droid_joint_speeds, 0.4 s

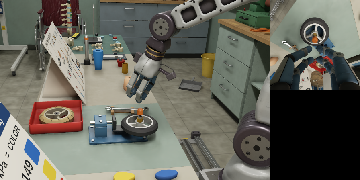R joints 38 -11 131 0 41 -89, 625 -237 154, 26 -20 -95, 62 78 0, 11, tips 18 -15 147, 18 12 146, -18 11 147, -18 -11 147. Torso joints 219. Camera 805 630 551, -18 -90 -39, -98 18 4

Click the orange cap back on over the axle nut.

[0.00, 0.01, -0.40, 0.00, 0.52, 0.00, 0.51, 0.000, -0.016, -0.003, 0.000, 0.018, -0.001, 0.000, 0.017, -0.001, 0.000, -0.019, -0.001, 0.000]
